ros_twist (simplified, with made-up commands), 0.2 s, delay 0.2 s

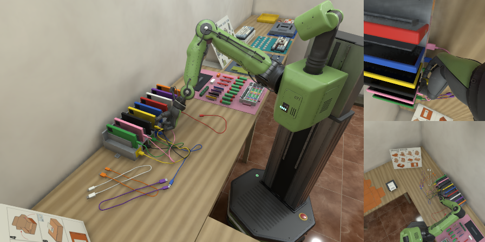R 572 -351 87, 99 5 -11, -11 3 -99, 2, tips 19 33 107, 20 55 109, 7 45 62, -10 43 55. Base. Camera 895 421 789, -40 -66 -63, -84 54 -2

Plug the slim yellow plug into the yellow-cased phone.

twist: {linear: {x: 0.021, y: 0.007, z: -0.001}, angular: {x: -0.01, y: 0.02, z: -0.04}}
gripper: {position: 0.001}
thumb: {thumb_x: 0.000, thumb_y: 0.000, thumb_z: 0.000}
index: {index_x: 0.000, index_y: 0.000, index_z: 0.000}
middle: {middle_x: 0.000, middle_y: 0.000, middle_z: 0.000}
ring: {ring_x: 0.000, ring_y: 0.000, ring_z: 0.000}
cmd_vel: {linear: {x: 0.000, y: 0.000}, angular: {z: 0.00}}
